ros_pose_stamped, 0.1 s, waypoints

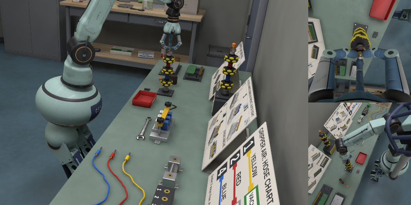R 374 278 263, 0 0 -100, -95 31 0, 13, tips 0 -13 132, 14 8 132, -13 7 132. Base. Camera 634 -1489 755, -16 89 -42, 97 21 8
pose: {position: {x: 0.3742, y: 0.2779, z: 0.2633}, orientation: {x: 0.586, y: -0.810, z: 0.000, w: 0.001}}
gripper: {position: 0.0131}
thumb: {thumb_x: 0.0000, thumb_y: -0.0133, thumb_z: 0.1322}
index: {index_x: 0.0139, index_y: 0.0076, index_z: 0.1321}
middle: {middle_x: -0.0125, middle_y: 0.0074, middle_z: 0.1323}
base: {forward: 0.0000, left: 0.0000, turn_left: 0.000}

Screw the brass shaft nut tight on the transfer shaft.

pose: {position: {x: 0.3742, y: 0.2780, z: 0.2637}, orientation: {x: 0.295, y: -0.956, z: 0.000, w: 0.001}}
gripper: {position: 0.0000}
thumb: {thumb_x: 0.0000, thumb_y: -0.0100, thumb_z: 0.1297}
index: {index_x: 0.0075, index_y: 0.0046, index_z: 0.1292}
middle: {middle_x: -0.0069, middle_y: 0.0040, middle_z: 0.1288}
base: {forward: -0.0006, left: 0.0000, turn_left: 0.000}
